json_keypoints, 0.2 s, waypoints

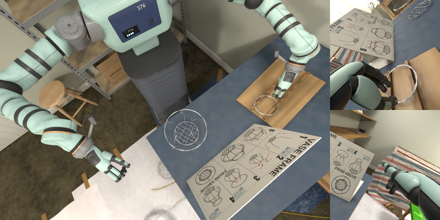R 531 -245 1131, 9 36 -93, 99 9 13, 0, tips 54 80 67, 19 68 88, 4 70 93. L 499 433 898, 5 -5 -100, -68 73 -7, 18, tips 13 -24 104, 18 -55 105, 4 -55 106. Base. Camera 663 -32 1652, -40 -3 -92, 40 89 -20
{"right": {"points": [520.3, -287.8, 1243.1, 521.4, -246.0, 1130.2, 541.1, -244.3, 1132.8], "thumb": [54.3, 80.5, 67.4], "index": [19.2, 68.0, 87.8], "middle": [4.3, 70.5, 93.3]}, "left": {"points": [493.6, 439.5, 1017.9, 486.2, 446.8, 896.9, 512.0, 419.1, 899.6], "thumb": [12.7, -24.1, 104.1], "index": [18.1, -54.7, 105.3], "middle": [3.6, -54.7, 105.6]}, "base": [0.0, 0.0, 0.000]}

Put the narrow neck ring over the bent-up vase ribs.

{"right": {"points": [521.3, -288.5, 1242.9, 521.2, -246.3, 1130.1, 541.0, -244.7, 1132.5], "thumb": [54.4, 80.5, 67.5], "index": [19.2, 68.0, 87.7], "middle": [4.3, 70.6, 93.3]}, "left": {"points": [493.9, 437.7, 1018.2, 486.2, 445.9, 897.2, 512.3, 417.9, 899.7], "thumb": [12.8, -24.2, 104.1], "middle": [3.7, -54.7, 105.6]}, "base": [0.1, -0.4, 0.000]}
